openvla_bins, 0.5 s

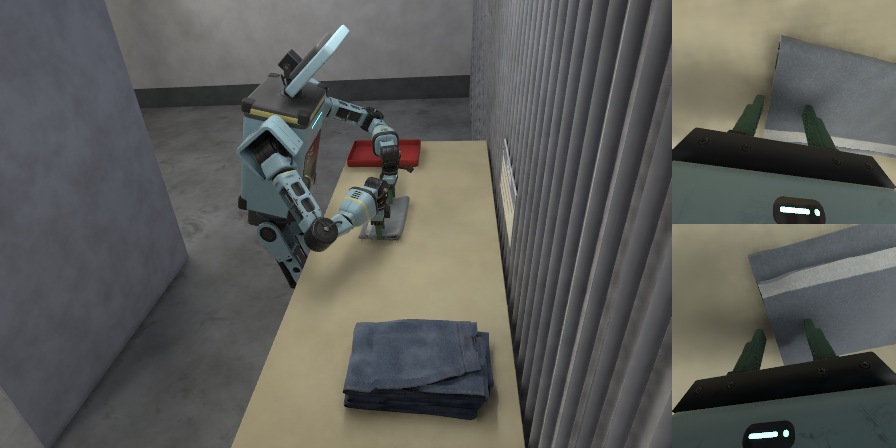R 177 27 1949, 14 78 61, 22 -63 75, 54. L 243 -113 2162, 9 87 49, -26 49 -83, 54. Base. Camera 1127, -10 -84 -54

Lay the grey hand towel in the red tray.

129 132 132 128 128 128 124 128 132 131 128 128 128 125 128 128 128
